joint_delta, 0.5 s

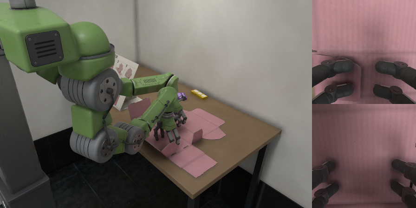R joints -15 -6 54 54 135 127 -114, 506 -87 797, 1 0 -100, -12 -99 0, 80, tips 18 -48 147, 18 48 146, -18 49 146, -18 -47 146. L joints -19 44 15 28 158 95 -106, 655 -24 799, 9 -15 -99, -10 -99 14, 26, tips 18 21 131, 18 -21 131, -18 -21 131, -18 21 131. Torso joints 688. Base. Camera -217 -720 1541, 63 61 -49, 70 -72 0

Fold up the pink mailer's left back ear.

R502493481508518472510499t500500500i500500500m500505501r500496501 L520460560526475563458499i500500500m500499500r500500500 T499 B500500500
